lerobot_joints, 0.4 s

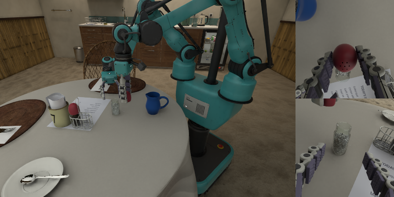R joints 30 47 155 68 95 88, 561 -212 817, 39 84 -38, 91 -42 0, 70. L joints -26 32 115 0 90 154, 558 -75 871, -1 0 -100, 78 62 0, 41. Torso joints 23. Camera 870 442 1199, -56 -66 -49, -77 64 1
{"right_j1.pos": 29.9, "right_j2.pos": 46.7, "right_j3.pos": 155.0, "right_j4.pos": 67.9, "right_j5.pos": 94.7, "right_j6.pos": 88.0, "right_grip.pos": 60, "left_j1.pos": -25.6, "left_j2.pos": 32.2, "left_j3.pos": 115.3, "left_j4.pos": -0.1, "left_j5.pos": 90.2, "left_j6.pos": 154.1, "left_grip.pos": 35, "t1.pos": 22.6}

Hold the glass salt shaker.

{"right_j1.pos": 29.9, "right_j2.pos": 46.6, "right_j3.pos": 155.0, "right_j4.pos": 67.9, "right_j5.pos": 94.7, "right_j6.pos": 88.0, "right_grip.pos": 60, "left_j1.pos": -29.6, "left_j2.pos": 38.2, "left_j3.pos": 106.3, "left_j4.pos": -0.1, "left_j5.pos": 89.7, "left_j6.pos": 162.7, "left_grip.pos": 15, "t1.pos": 22.6}
